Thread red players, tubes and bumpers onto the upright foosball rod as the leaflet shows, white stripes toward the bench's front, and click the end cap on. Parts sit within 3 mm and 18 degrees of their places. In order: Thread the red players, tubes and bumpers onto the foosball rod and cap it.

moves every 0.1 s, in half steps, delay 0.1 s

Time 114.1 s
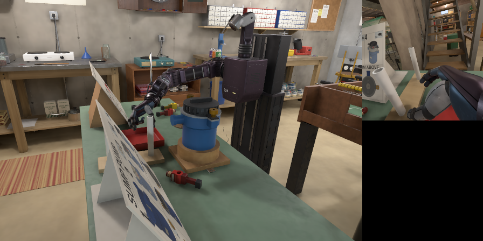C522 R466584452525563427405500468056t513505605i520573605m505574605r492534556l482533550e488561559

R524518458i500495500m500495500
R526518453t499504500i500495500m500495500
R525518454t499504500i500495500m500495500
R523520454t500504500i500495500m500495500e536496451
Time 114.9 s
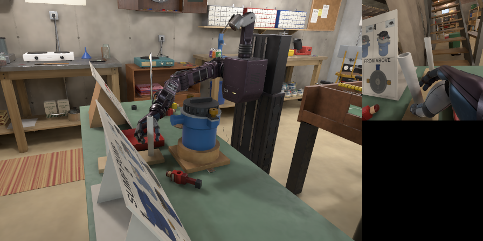C522 R473591437525563427405500468035t513514605i520561605m505562605r492534556l482533550e499562543

Rt500505500i500495500m500496500
Rt500505500i500495500m500496500
Rt500505500i500495500m500496500
Rt500505500i500494500m500496500
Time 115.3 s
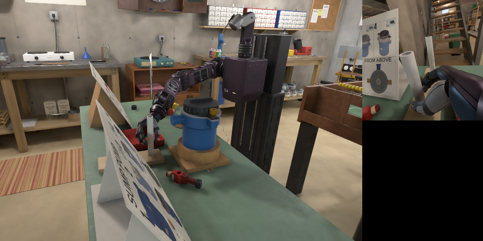C522 R474591437525563427405500468024t513520605i520555605m505557605r492534556l482533550e500562543

Rt500505500i500494500m500496500
Rt500500499i500499500m500496501
Rm500496500
R502496499t500503499i499498499m500499500
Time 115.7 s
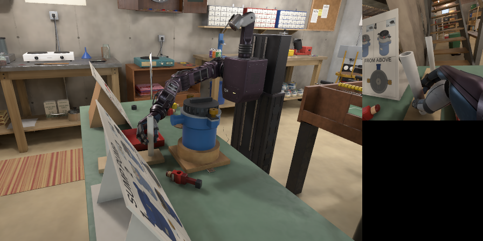C522 R474591437525563427405500468017t513522605i520551606m505553605r492534556l482533550e500562543

R502482499t500508499i499494499m500499499r500500499
R502464499t501513497i499492498m500497498r500500498l500500498
R503450501t502515496i499492497m500495497r500500497
R503444501i499492497
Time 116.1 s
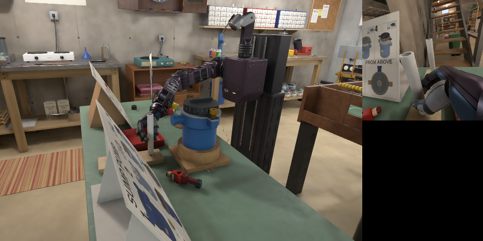C522 R473588437525564427405500468016t512523604i520550606m505552605r492534555l482533549e500560543

R503442501m500495498r500500498l501500498
R501436504t502513497r500500498
R498428522500498500500r500500498l501500498
R493418542503496501500
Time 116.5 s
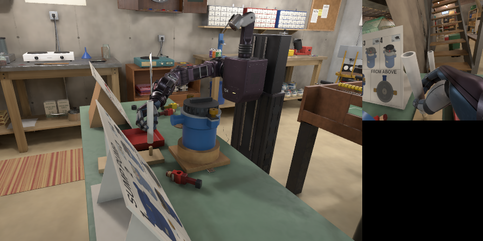C522 R474577437525564427405500468015t512524604i521550605m505552605r492533552l483533547e499554543

R488416563503494501500r500500498l500500498e455452561
R488420574504494500500e456452567
R487426581505492502500e459456575
R488428582505490502500r500501498l500501498e464460572
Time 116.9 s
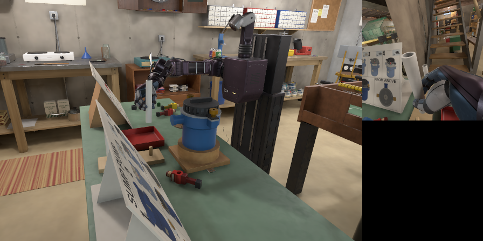C522 R471561448526565429406500465015t512524605i521550605m506552605r492533550l482533545e491546554

R488430584507490501500
R493428585507490501500
R497426583508492503500
R499426582508492503500t503513497r499501499l500501500
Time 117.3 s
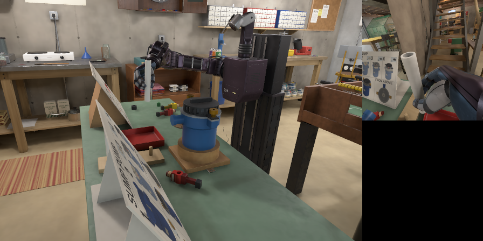C522 R469547465529568433408500460015t512524605i521550605m506552605r492534548l482534543e484538568

R502426581507494501500
R504426580505494502500
R506426579505496502500
R507430577505496502500e504460552
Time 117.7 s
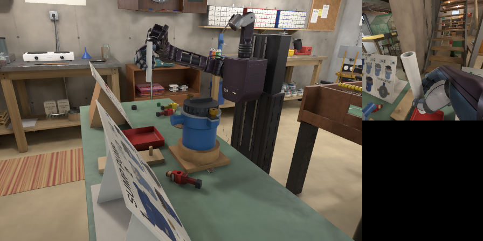C522 R468532481531571437410500456015t513524605i521550606m505552605r491535547l482535543e482531580

R510438567
R513448553503498501500e508468542
R515464533e509470527
R517478515e509476516
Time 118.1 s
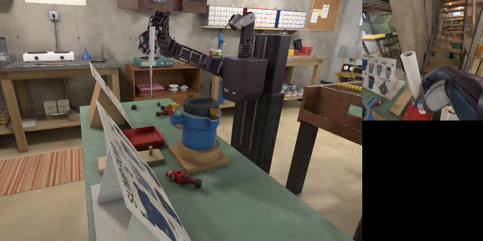C522 R469520495531573439411500455015t513524605i521550606m505552605r491535547l482535543e483524590

R513490506502500499500
hold
hold
hold
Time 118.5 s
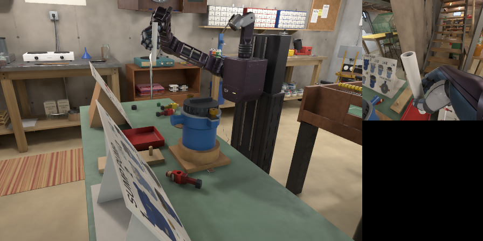C522 R471517498531573440411500455015t513524605i521550606m505552605r491535547l482535543e484521592

hold
R504498499
R505498496
hold
R504498499
hold
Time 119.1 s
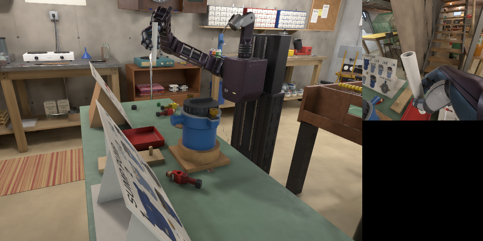C522 R472517497531574440411500455015t513524605i521550606m505552605r491535547l482535543e484521592

hold
B500499497
B499494490
B498488478
B497482466
